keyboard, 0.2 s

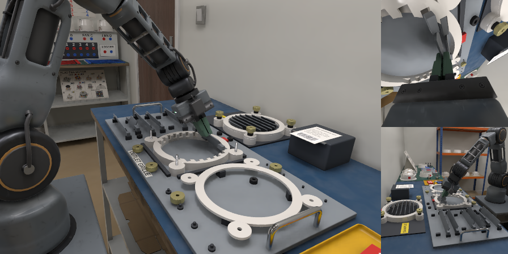R 48 265 678, 48 87 -9, 81 -40 43, 2. Base. Camera 1129, 1 35 94, 100 -3 0

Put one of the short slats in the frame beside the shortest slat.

> f5 s1 x1
